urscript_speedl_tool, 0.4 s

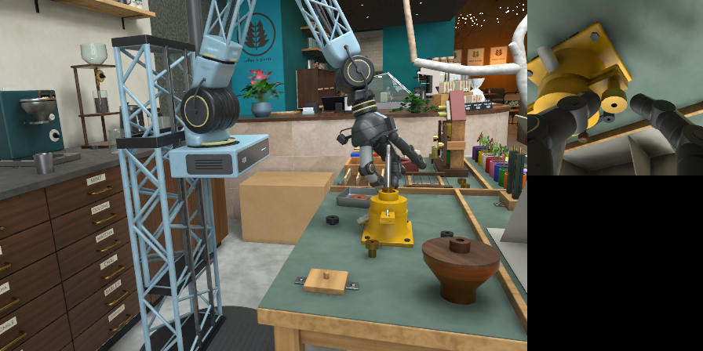R 291 241 941, 24 95 -21, 75 -4 65, 30, tips 0 -27 176, 30 124 158, 0 26 178, -30 125 157. Camera 349, -1 21 98, 100 6 0

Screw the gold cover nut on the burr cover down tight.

speedl(in_tool([0.000, 0.002, 0.001, 0.09, -0.01, 0.25]), a=5)
rq_move(239)
set_thumb([0.000, 0.014, -0.005])
set_index([0.000, -0.002, 0.002])
set_middle([0.000, -0.024, -0.010])
set_ring([0.000, -0.006, 0.006])
